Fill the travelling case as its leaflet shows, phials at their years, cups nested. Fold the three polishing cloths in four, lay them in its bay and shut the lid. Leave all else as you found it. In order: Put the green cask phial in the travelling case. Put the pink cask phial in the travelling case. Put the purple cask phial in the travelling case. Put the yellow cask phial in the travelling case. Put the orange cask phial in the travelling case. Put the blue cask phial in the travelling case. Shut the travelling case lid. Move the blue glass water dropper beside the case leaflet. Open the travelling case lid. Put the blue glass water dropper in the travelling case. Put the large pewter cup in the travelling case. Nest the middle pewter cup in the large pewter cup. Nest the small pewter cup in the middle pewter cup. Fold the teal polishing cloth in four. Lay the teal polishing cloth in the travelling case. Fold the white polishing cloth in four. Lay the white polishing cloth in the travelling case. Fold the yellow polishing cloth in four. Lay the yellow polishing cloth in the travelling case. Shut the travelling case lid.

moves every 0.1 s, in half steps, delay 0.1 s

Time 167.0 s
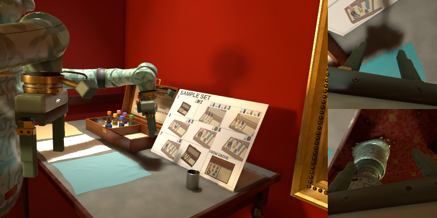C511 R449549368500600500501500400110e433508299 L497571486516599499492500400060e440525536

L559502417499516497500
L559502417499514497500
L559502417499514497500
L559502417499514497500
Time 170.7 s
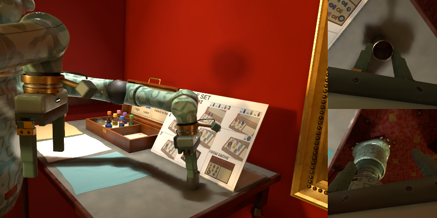C511 R450549368500600501501501400110e433508299 L527587444517598495469500405039e461532493

hold
L496482502
L493460503
L491440503
L486430507
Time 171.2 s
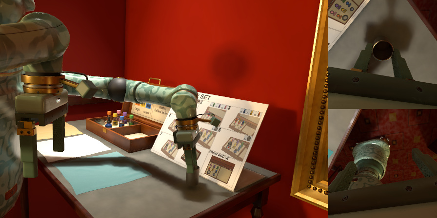C511 R450549368500600501501501400110e433508299 L526582445517598495470500405039e461530494

L474432526500496500500
L459448547500492500500
L445464569500488500500
L438478579499486502500
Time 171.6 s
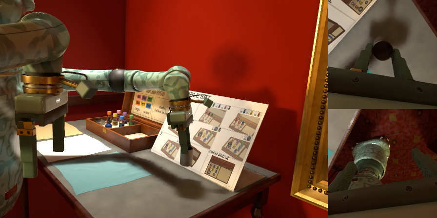C511 R450549368500600501501501400110e433508299 L518569454518598496475501403039e458522508

L435486584501484503500
L432486585501484503500
L432486585501484503500
L434486586499484502500
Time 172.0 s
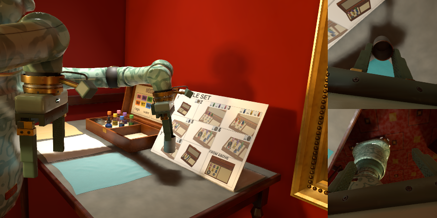C511 R450549368500600501501501400110e433508299 L505566472518598498486500401039e447521527

L434486586499484502500
L434486586502484501500
L434486586502486501500
L435486584501486503500
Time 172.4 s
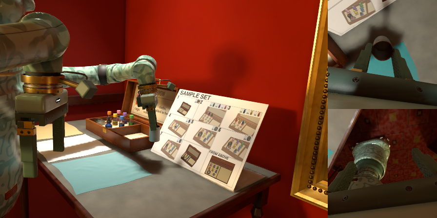C511 R449549368500600501501501400110e433508299 L493563488519598500496500400039e436520540

L434486586499484502500
L434486586500484500500
L433486588502484501500
L434486586501484503500
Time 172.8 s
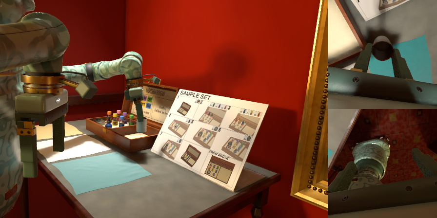C511 R449549368500600501501501400110e433508299 L479560506519598501507500400039e418520552

L434488586499484502500
L434490586500484500500
L435492584502482501500
L436496587502480501500
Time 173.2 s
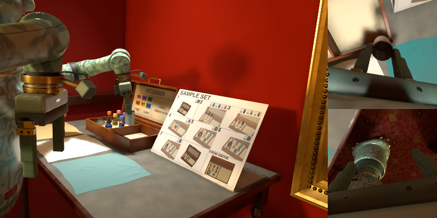C511 R449549368500600501501501400110e433508299 L464558527518598504521500402039e392521559

L436500587502480501500
L435500589500480500500
L435500589500480500500
L436498587502480501500
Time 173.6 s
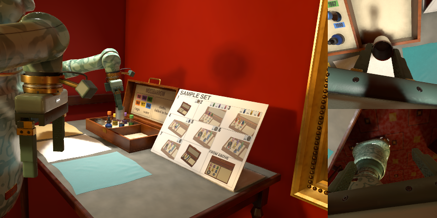C511 R449549368500600501501501400110e433508299 L452558543517598506534499406039e377522559

L436498587502480501500e429506484
L435500584502482501500e437508483
L434500586500480500500e441502480
L435500589500480500500e448498480
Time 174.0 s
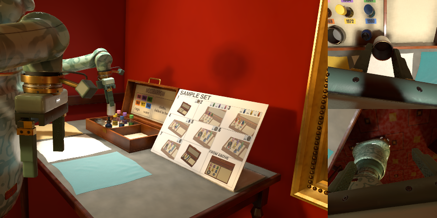C511 R449549368500600501501501400110e433508299 L438558562516598508547500412039e361523555

L436498587502480501500e460498484
L437500585502480501500e467498485
L442512577502482501500e474500488
L453526567502486501500
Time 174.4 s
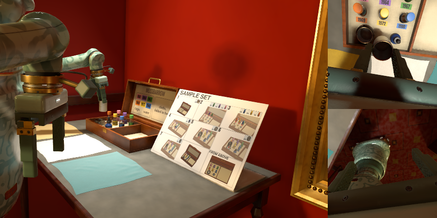C511 R449549368500600501501501400110e433508299 L425558580515598510559499419039e351522552

L469540547500490500500
L485548526500494500500
L495544511
L498534503
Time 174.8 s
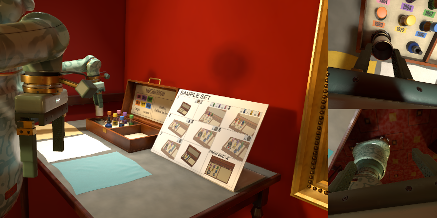C511 R449549368500600501501501400110e433508299 L419569589513598511564500423039e348525550

L498516499
hold
hold
L500500500
hold
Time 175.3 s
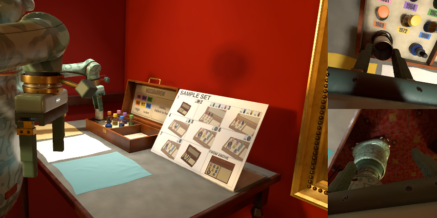C511 R449549368500600501501501400110e433508299 L419571589514598511564500423039e348525550

L501500498
L502502497
L501506496e498508499
L499508497e497510498
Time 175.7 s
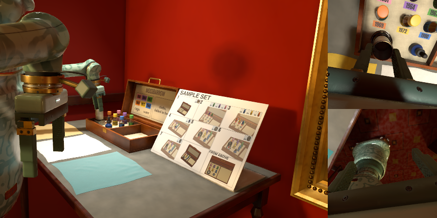C511 R449549368500600501501501400110e433508299 L419572589514598511564500423039e348526550

L500508500e498506499
L499508502e498504499
L500510500e497504498
L498514499e497506498
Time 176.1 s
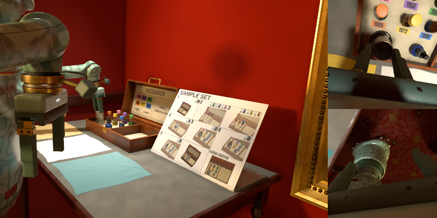C511 R449549368500600501501501400110e433508299 L419573589514598511564500423039e348527550

L498518499e498506499
L500522500e497508498
L500524500e501514498
L500524500e501512498
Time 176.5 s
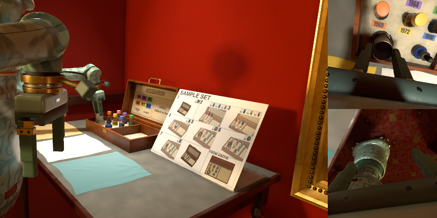C511 R449549368500600501501501400110e433508299 L419578589514598511564500423039e348529549

L500522500
L497518501
L497512501
L500508500
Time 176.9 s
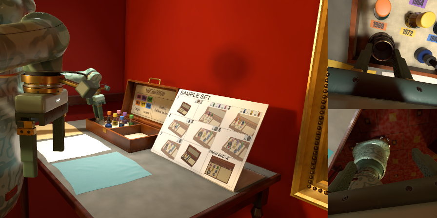C511 R449549368500600501501501400110e433509299 L419583589514598511564500423039e348530549

hold
hold
hold
L500504500500500500516
hold
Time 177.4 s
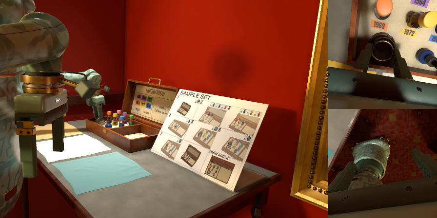C511 R449549368500600501501501400110e433509299 L419583589513598511564500423039e348531549

hold
hold
L498492499
L498484496
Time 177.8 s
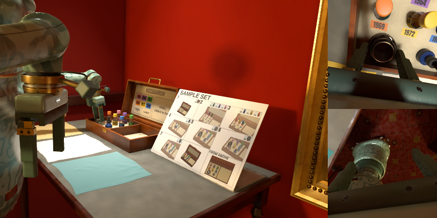C511 R449549368500600501501501400110e433509299 L419584589513598511564500423055e348531549

L496470495
L492456495
L491442492
L490428489e494482498
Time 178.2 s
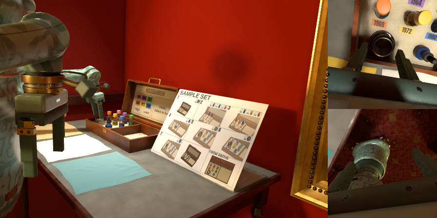C511 R449549368500600500501500400110e433509299 L418576588513598512564500424055e346527549

L493430478500496500500
L496448462497486501500
L503470445493478503500
L508486433492472504500
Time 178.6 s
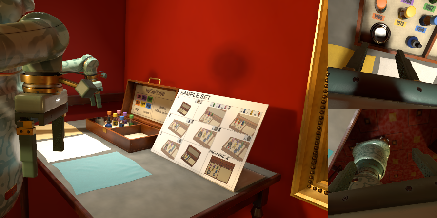C511 R449549368500600500501500400110e433508299 L417564583513598512568500426055e345524548

L509496427492470504500e505504503
L510500423492468504500e507506504
L511500426492470504500e510508507
L512498427492472504500e518508509
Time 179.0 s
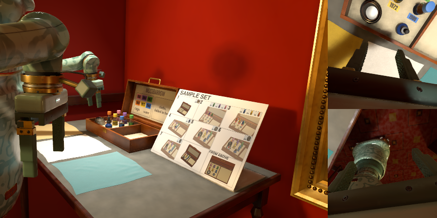C511 R449549368500600500501500400110e433508299 L419562568508599510582499443055e345524548

L511498436493474503500
L508500443495478504500
L507500457495482504500
L505498467496486502500
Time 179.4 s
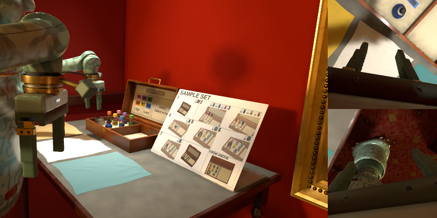C511 R449549368500600500501500400110e433508299 L421562553503600507592500461055e350525551

L502498479497492501500
hold
L499500497
hold
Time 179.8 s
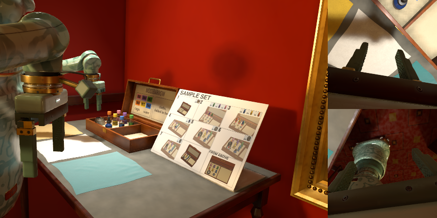C511 R449549368500600501501501400110e433508299 L421562550502600506594500466055e350526551

L500500500
L500500500
L503500499 B500500501
L507500497500502500500 B500500503
L509498497 B500500505
L511498495500502500500 B500500506
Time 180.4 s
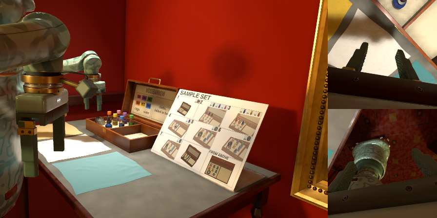C511 R450549368500600501502501400110e434508299 L422562550502600505594500466055e351526551

L513500494498504499500 B500500507
L516500491 B500500509
L518498491500504500500 B499499510
L521498490500506500500 B499499512
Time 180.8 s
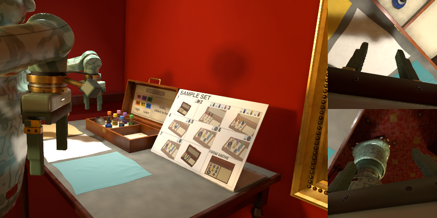C511 R451549371500600501504501400110e436508300 L422562550502600505594500466055e351525553

L524498490500506500500 B500500513
L527500490500506500500 B500500514
L529502487500506500500e531502512 B500499516
L529498484501506498500e533506512 B499499517
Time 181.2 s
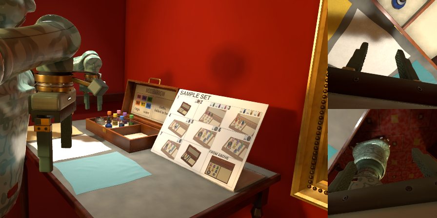C511 R453549374500600500508500400110e440508303 L422562550502600505594500466055e351524554

L533498483501506498500 B499500518
L535500485500508500500 B500500519
L537500483500508500500 B500499520
L538498482500508500500 B499499521
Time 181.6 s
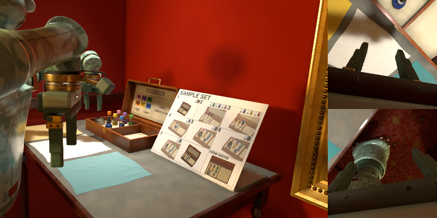C511 R455549379500600500514500401110e446508308 L422562550502600505594500466055e351524557

L537498482498510499500 B499499521
L540500482499510499500 B499500523
L543500480500508500500 B500500523
L545500479500510500500 B500499524
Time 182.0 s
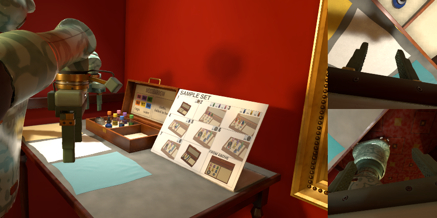C511 R457549385500600501520501402110e453508313 L422562550502600505594500466055e351523559

L545498480501510499500 B499499524
L544498479501510499500 B499499524
L543498479499510499500 B499499525
L546500480499510499500 B500499525
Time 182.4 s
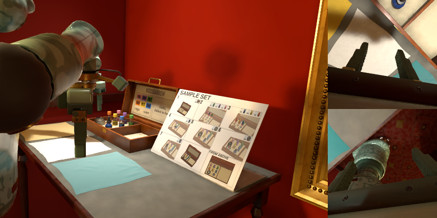C511 R459549393500600500528500404110e462508321 L422562549502600505594500466055e351521560

L545498479500510500500 B500500525
L544498478500510500500 B499500525
L545498479500510500500 B499499524
L544498478500510497500 B499499524
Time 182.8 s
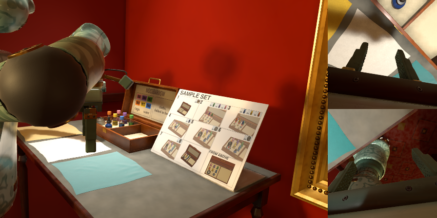C511 R461549400500600500535500406110e469508329 L422562550502600505594500466055e352520561

L546498478500510497500 B499499525
L542500480500508500500e542488504 B500499524
L541500482500508500500 B500499523
L543498481500510500500 B499500523
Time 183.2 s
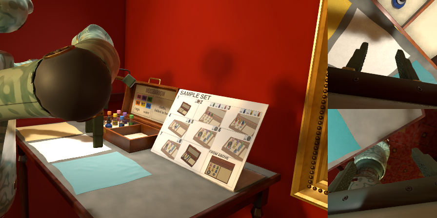C511 R462549406500600500541500409110e474508335 L422562549502600505594500466055e351519561

L539498480500510500500 B499500522
L536498482499508498500 B500499521
L536500483499508498500 B500499520
L536500482500508500500 B499499520
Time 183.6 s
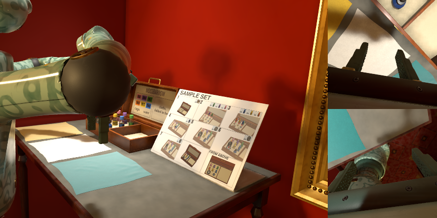C511 R462549413500600500548500412110e480508344 L422562550502600505594500466055e351518561

L532498484502508499500 B499500519
L531498486502506499500 B500500517
L529500487500506500500 B500499516
L527500487500506500500 B499499515
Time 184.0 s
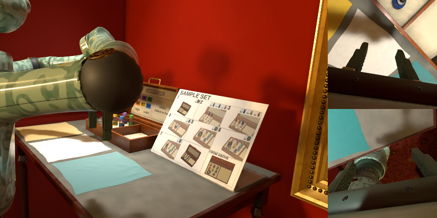C511 R462549418500600500552500414110e483508349 L422562550502600505594500466055e350517560

L524498486499506498500 B499500514
L522498490499506498500 B500500513
L519500493 B500500511
L518500492500504500500 B500500509
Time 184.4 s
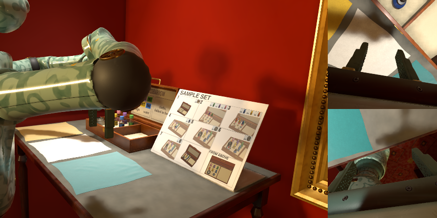C511 R462549422500600500555500417110e485508354 L422562550502600505594500466055e350517559

L514498492 B500499508
L510498493500502500500 B500499507
L508498494500502500500 B500500505
L506500498 B500500503
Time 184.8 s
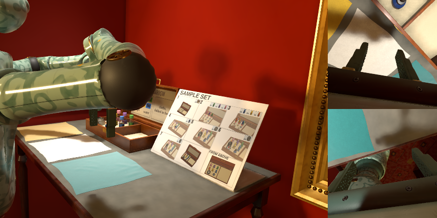C511 R462549424500600500557501418110e487508357 L422562550502600505594500466055e350517559

L504500498 B500500502
L501498497
hold
hold
E499500
